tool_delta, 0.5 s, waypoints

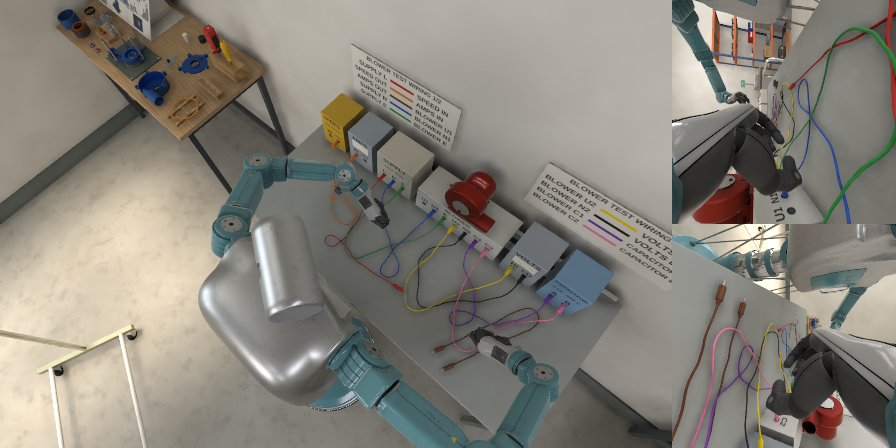R 317 1219 186, 21 77 61, -95 0 32, 13, tips 18 27 107, 18 67 108, 6 43 74. L 44 1273 599, 63 77 6, -21 9 97, 13, tips 17 -27 106, 17 -67 108, 6 -44 74. Base. Camera 1358, -10 91 41, 99 11 0

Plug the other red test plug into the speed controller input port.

R500500500500500500501t500500500i500500500m500500500 L516371504535504553501t500500499i500501500m500500500
